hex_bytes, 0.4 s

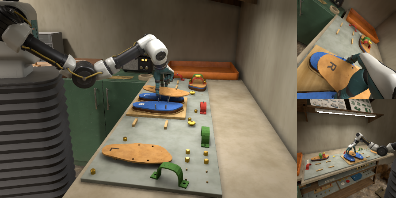R 56 337 1108, 0 100 1, 34 -1 94, 92, tips 15 -7 124, 24 99 126, 7 102 125, -10 43 56, -22 42 51. Base. Camera 429, 0 33 94, 100 1 0

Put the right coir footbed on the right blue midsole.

84762580B82C77570231C800800800800800800800800800800800800800800800800800800
